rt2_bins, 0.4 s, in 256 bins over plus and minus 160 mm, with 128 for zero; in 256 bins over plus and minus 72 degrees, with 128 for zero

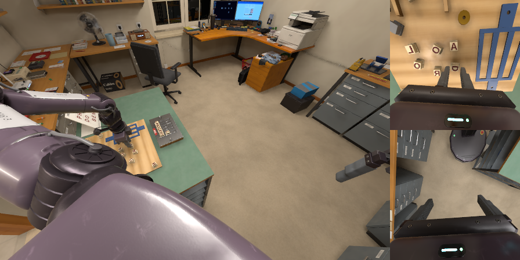R 386 -218 380, 0 0 -100, 0 100 0, 110. L 240 590 52, 1 0 -100, 59 81 1, 26. Base. Head 35 50. Camera 116 46 661, 52 37 -77, 57 -82 0

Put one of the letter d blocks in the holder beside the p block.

0 128 128 128 128 128 128 0 129 128 113 128 128 128 195 128 128 128 128 128
